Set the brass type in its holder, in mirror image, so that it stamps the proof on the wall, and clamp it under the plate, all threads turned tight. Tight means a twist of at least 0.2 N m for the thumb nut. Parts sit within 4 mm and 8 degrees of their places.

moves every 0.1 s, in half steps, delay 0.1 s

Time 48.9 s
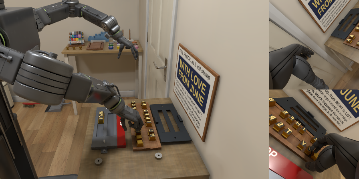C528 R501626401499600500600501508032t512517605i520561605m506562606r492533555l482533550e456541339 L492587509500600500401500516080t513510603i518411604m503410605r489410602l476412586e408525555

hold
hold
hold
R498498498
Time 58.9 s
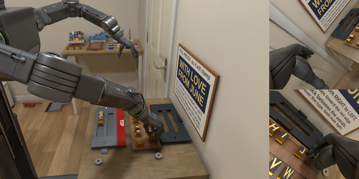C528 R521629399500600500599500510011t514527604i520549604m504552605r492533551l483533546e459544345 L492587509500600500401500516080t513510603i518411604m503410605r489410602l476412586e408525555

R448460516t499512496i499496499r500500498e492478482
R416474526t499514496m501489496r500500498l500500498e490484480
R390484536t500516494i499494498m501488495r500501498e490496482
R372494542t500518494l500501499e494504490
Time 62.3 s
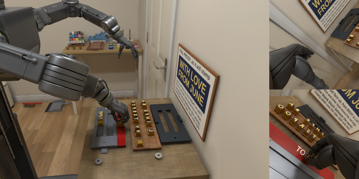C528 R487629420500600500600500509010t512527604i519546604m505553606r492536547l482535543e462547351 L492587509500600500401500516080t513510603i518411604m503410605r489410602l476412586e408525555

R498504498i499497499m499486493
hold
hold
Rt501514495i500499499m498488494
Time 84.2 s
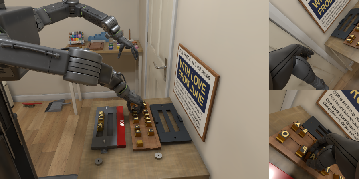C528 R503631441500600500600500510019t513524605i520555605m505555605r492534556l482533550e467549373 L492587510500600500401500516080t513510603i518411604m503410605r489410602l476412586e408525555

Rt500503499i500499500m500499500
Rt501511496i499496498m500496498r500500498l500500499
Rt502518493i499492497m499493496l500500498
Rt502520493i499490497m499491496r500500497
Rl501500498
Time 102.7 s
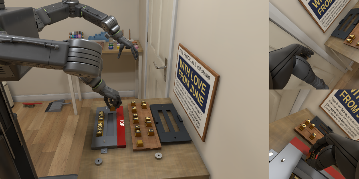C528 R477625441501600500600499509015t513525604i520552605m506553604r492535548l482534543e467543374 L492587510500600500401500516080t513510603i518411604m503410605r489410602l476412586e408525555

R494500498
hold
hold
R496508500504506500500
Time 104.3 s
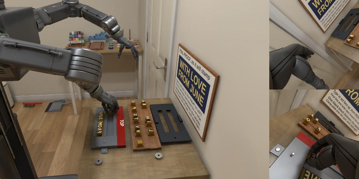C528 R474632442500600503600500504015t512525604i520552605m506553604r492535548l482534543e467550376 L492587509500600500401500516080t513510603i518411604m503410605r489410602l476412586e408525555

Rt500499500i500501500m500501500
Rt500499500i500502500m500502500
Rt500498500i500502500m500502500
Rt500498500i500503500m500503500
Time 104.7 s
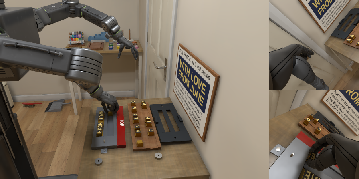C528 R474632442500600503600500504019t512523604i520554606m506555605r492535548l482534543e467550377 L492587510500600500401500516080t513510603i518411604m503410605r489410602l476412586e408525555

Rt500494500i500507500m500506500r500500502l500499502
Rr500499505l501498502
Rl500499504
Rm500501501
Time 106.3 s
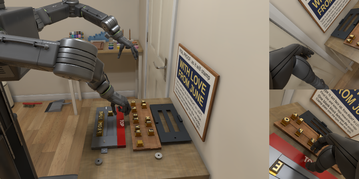C528 R489626428500600502600500506032t512517604i520562606m506561606r492534556l482533550e466541363 L492587509500600500401500516080t513510603i518411604m503410605r489410602l476412586e408525555

R590498412496496498500e478504434
R576502422e482498450
R554502442
R532500466
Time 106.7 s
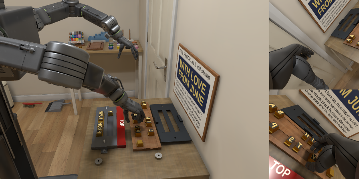C528 R503626414500600500600500508032t512517604i520562606m506561606r492534556l482533550e463540352 L492587509500600500401500516080t513510603i518411604m503410605r489410602l476412586e408525555

hold
hold
hold
hold
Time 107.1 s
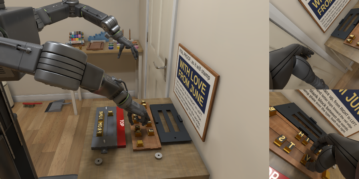C528 R506626412500600500600500508032t512517604i520562606m506561606r492534556l482533550e462539350 L492587509500600500401500516080t513510603i518411604m503410605r489410602l476412586e408525555

R498516500500498500500t501503500i500496500m500497500
R496532500500496500500t501505500i500494500m500494500
R496536500i500494500
R498526500t500504500i500494500m500494500
R498514500t500504500i500494500m500494500e498520500
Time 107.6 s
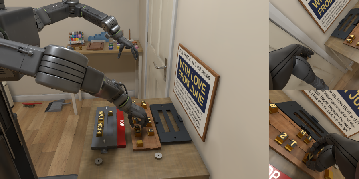C528 R506629412500600500600500510023t513521604i520557606m506557606r492534556l482533550e462542350 L492587509500600500401500516080t513510603i518411604m503410605r489410602l476412586e408525555

Ri500494500m500494500e498512498
Rt500499500i500497499m500498499
Rt500508498i499496498m499497498r500500499
Rt501516495i498493497m499494496r500500497l500500498
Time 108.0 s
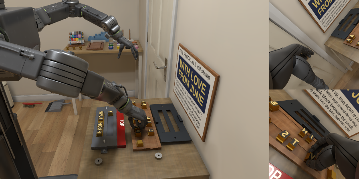C528 R506631412500600500600500510017t513522605i521552606m506552606r492534556l482533550e462544350 L492587509500600500401500516080t513510603i518411604m503410605r489410602l476412586e408525555

Rt502522493i498491497m499491496l501500498
hold
Ri499490497m500491496r500500498l501501498
R498492500r500500498
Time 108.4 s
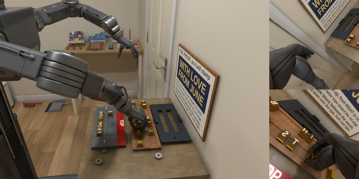C528 R506631412500600500600500510015t513524604i520552605m505552605r492534553l483533548e462544350 L492587509500600500401500516080t513510603i518411604m503410605r489410602l476412586e408525555

R498484500r500500498l500500498e496498490
R498470498
R494460500r500500498l500500498
R482456510
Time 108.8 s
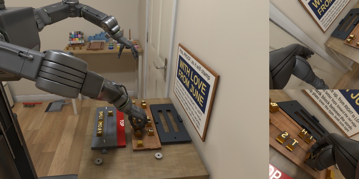C528 R506629412500600500600500510015t512524604i520551605m505552605r492534551l482533546e461544349 L492587509500600500401500516080t513510603i518411604m503410605r489410602l476412586e408525555

R464460526
R440472544r500501498l500501498
R422486560e514504536
R410494568e518508548
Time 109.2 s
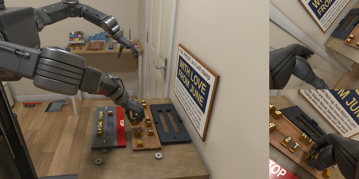C528 R503624414500600500600500510015t512524604i520551605m505552605r492534549l482533545e461541349 L492587509500600500401500516080t513510603i518411604m503410605r489410602l476412586e408525555

R404498572e520510560
R402498574r499501499l500501500e520512566
R404500572e518518572
R414510562e514522570
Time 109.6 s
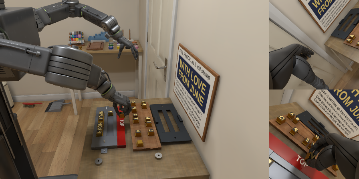C528 R489623425500600500600500510015t512524604i520551605m505552605r492535548l482534543e464543357 L492587509500600500401500516080t513510603i518411604m503410605r489410602l476412586e408525555

R430518550e512516564
R454516532e508508548
hold
R490502504
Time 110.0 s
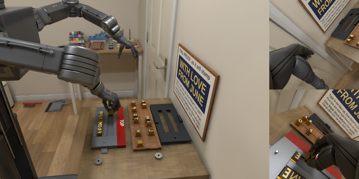C528 R476625436500600500600500510015t512524604i520551605m505552605r491535547l482535543e466546368 L492587510500600500401500516080t513510603i518411604m503410605r489410602l476412586e408525555

hold
hold
hold
R498510500502504500500
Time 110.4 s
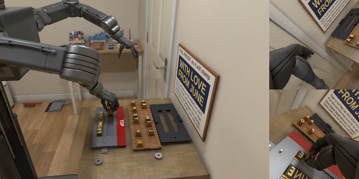C528 R475625436500600500600500510015t512524604i520551605m505552605r491535547l482535543e467546369 L492587509500600500401500516080t513510603i518411604m503410605r489410602l476412586e408525555

R498520500504508500500
R498528500504508500500
R498528500
R498524498
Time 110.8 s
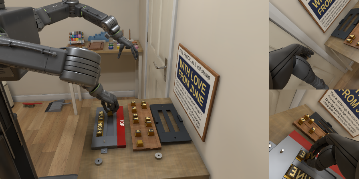C528 R475628437500600501600500507015t512524604i520551605m505552605r491535547l482535543e466548369 L492587510500600500401500516080t513510603i518411604m503410605r489410602l476412586e408525555

R496520498t503520493i498490496m499491497r500501500
R498514500
hold
hold
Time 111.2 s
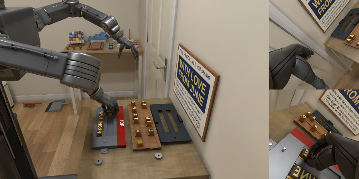C528 R475632437500600502600500506015t513524604i520551605m505552605r491536547l482535543e466551370 L492587510500600500401500516080t513510603i518411604m503410605r489410602l476412586e408525555

hold
hold
Rt502510497i499495498m500495498
Rt500499500i500499500m500499500
Ri500501500m500501500
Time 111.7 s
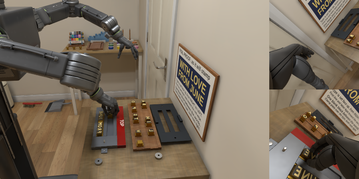C528 R475632437500600502600500506016t512524604i520552605m505552605r491536547l482535543e466551370 L492587509500600500401500516080t513510603i518411604m503410605r489410602l476412586e408525555

Rt500499500i500502500m500502500
Rt500499500i500503500m500503500
Rt500498500i500503500m500503500
Rt500494500i500508500m500508500r500498502l500499502
Rt500495500r500498503
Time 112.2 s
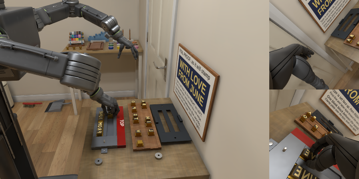C528 R474632437500600502600500506020t512522604i520554605m505555606r491536547l482535543e466551370 L492587510500600500401500516080t513510603i518411604m503410605r489410602l476412586e408525555

Rr500498506l501498504
Rl500500503
R498496498t501500500l500500503
R498490498r500500502l500500502
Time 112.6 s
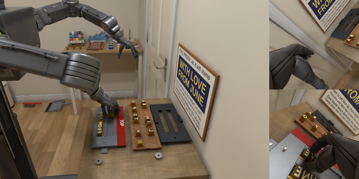C528 R475632437500600502600500506032t512517604i520561605m505562606r492534552l482534547e466551370 L492587510500600500401500516080t513510603i518411604m503410605r489410602l476412586e408525555

R498480498r500500502
R498470498e506468502
R508466508l500500501e510450520
R526466524e510450534
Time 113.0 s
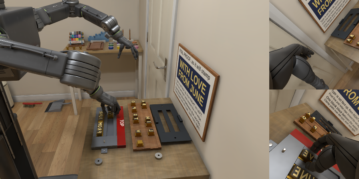C528 R474630437500600502600500506032t513517604i520562605m505562606r492534555l482534549e466550370 L492587510500600500401500516080t513510603i518411604m503410605r489410602l476412586e408525555

R550474548e508468542
R576482572498498500500e504494554
R594492586e500510566
R602496594498496500500e496514580
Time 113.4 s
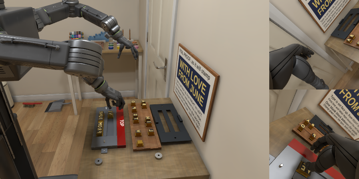C528 R481626444500600501600500506032t513517604i520562605m505562606r492534555l482534549e468544376 L492587510500600500401500516080t513510603i518411604m503410605r489410602l476412586e408526555

R596498590l501499500e492518580
R582500578500496498500e490518576
R560500556
R534500532l500500501
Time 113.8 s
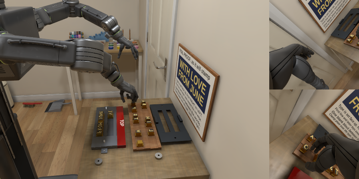C528 R497626458499600500600501508032t513517604i520562605m505562606r492534555l482533549e467546389 L492587510500600500401500516080t513510603i518411604m503410605r489410602l476412586e408525555

hold
hold
hold
hold
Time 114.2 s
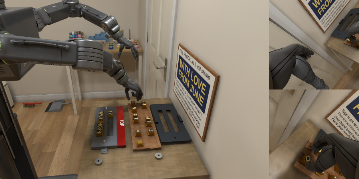C528 R501626462500600500600500509032t513517604i520562605m505562606r492534555l482533550e466547393 L492587510500600500401500516080t513510603i518411604m503410605r489410602l476412586e408525555

hold
R496516498t500505500i500495500m500494499
R496532498500498500500
R496534498i500495500
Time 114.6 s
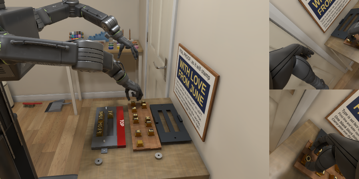C528 R501627462500600500600500509028t513519604i520559605m505559605r492534555l482533550e466548393 L492587510500600500401500516080t513510603i518411604m503410605r489410602l476412586e408525555

R496526498t500504500i500495500m500496500
Rt500504500i500495500m500496500
Ri500495500m500496500
Rt500499500i500495500m500496500
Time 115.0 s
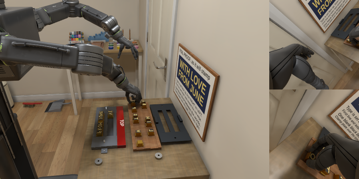C528 R501631462500600500600500510018t513523604i520554605m505554605r492534555l482533550e465551394 L492587510500600500401500516080t513510603i518411604m503410605r489410602l476412586e408525555

Rt500504499i499498499m500499499
Rt501513496i498495498m500496498r500500498l500500498
Rt502521493i498493497m500493497
Rt502521493i499491497m500492497r500500497l501500498
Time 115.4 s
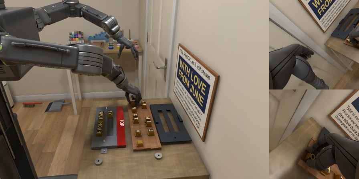C528 R501631463500600500600500510016t513524604i520552605m505553605r492534554l482533549e465551394 L492587510500600500401500516080t513510603i518411604m503410605r489410602l476412586e408525555

Ri499490497l501501498
R498492498m499491497r500500498
R498484498r500500498l500500498
R498470498r500500498l500500498
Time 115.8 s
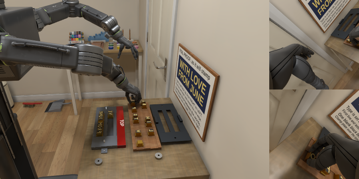C528 R501631463500600500600500510015t513525604i520552605m505553605r492534552l482534547e465551394 L492587510500600500401500516080t513510603i518411604m503410605r489410602l476412586e408525555

R496458494e506470490
R484456480r500500498l500500498e510462480
R470460464e510464460
R452474442e510472442
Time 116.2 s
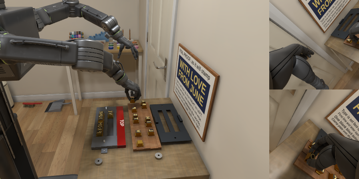C528 R500625461500600500600500510015t513525604i520552605m505553605r492533550l482534545e466547392 L492587510500600500401500516080t513510603i518411604m503410605r489410602l476412586e408525555

R436484424m500491496r500501498l500501499e508478430
R424494410e506482422
R420496406
R418498404
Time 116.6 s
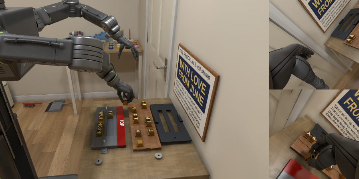C528 R492623452501600500600499510015t513525604i520552605m505553605r492534548l482534544e468543382 L492587509500600500401500516080t513510603i518411604m503410605r489410602l476412586e408525555

R420500406
R428510418
R440518432r500501499l500501499e492508452
R460518456
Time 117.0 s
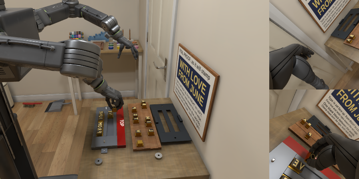C528 R478623436501600500600499510015t513525604i520552605m505553605r492534548l482535544e467542369 L492587509500600500401500516080t513510603i518411604m503410605r489410602l476412586e408526555

hold
hold
hold
hold
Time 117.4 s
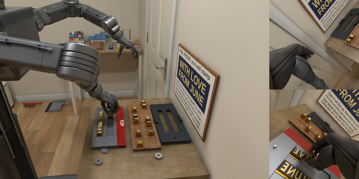C528 R475625432500600500600500510015t513525604i520552605m505553605r492535547l481535543e466544366 L492587510500600500401500516080t513510603i518411604m503410605r489410602l476412586e408525555

hold
hold
hold
R498498496
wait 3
R498510500500502500500
R498520502500504498500
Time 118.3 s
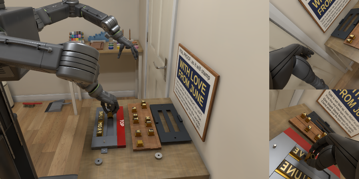C528 R475625432500600500600500510015t513525604i520552605m505553605r492535547l481535543e466543365 L492587510500600500401500516080t513510603i518411604m503410605r489410602l476412586e408525555

R498528502
R496528502
R498526500
R496520500
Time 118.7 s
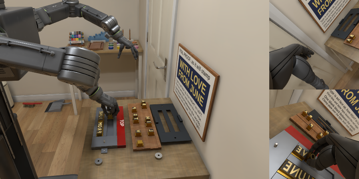C528 R475630432501600500600499508015t513525604i520552605m505553605r492535547l481535543e466547367 L492587510500600500401500516080t513510603i518411604m503410605r489410602l476412586e408525555

R498512500
R498506500
hold
hold
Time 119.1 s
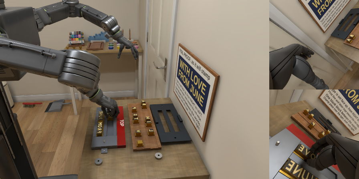C528 R475632433501600500600499508015t513525604i520552605m505553605r492535547l481535543e466549368 L492587509500600500401500516080t513510603i518411604m503410605r489410602l476412586e408525555

hold
Rt501514496i499492498m500493497r500501500
Rt500505499i500497499m500498499
Rt500499500i500501500m500501500r500499500
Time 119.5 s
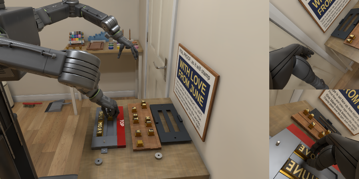C528 R475632433501600500600499508015t513525604i520552606m505553605r492536547l481535543e466549368 L492587510500600500401500516080t513510603i518411604m503410605r489410602l476412586e408525555

Rt500499500i500502500m500501500r500499500
Rt500499500i500502500m500502500
Rt500498500i500502500m500502500
Rt500495500i500506500m500506500r500500501l500499501
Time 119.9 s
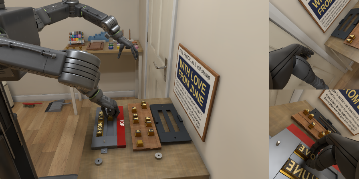C528 R475632433501600500600499508019t513523604i520555606m505555605r492535547l481535543e466549368 L492587510500600500401500516080t513510603i518411604m503410605r489410602l476412586e408525555

Rt500494500i500507500m500506500r500499503l501498502
Rt500496500m500505500r499501504l500499502
Rr500499505l501499505
hold
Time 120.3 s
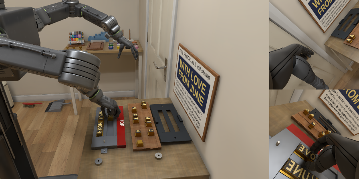C528 R475632433501600500600499508031t513517604i520561606m505561605r492535550l482534545e466549368 L492587510500600500401500516080t513510603i518411604m503410605r489410602l476412586e408525555

Rr500500502l500499502
R498498498r500500502l500500501
R498494498l500500501
R498486498r500500502e502488500
R498476498r500500502l500500501e504476500
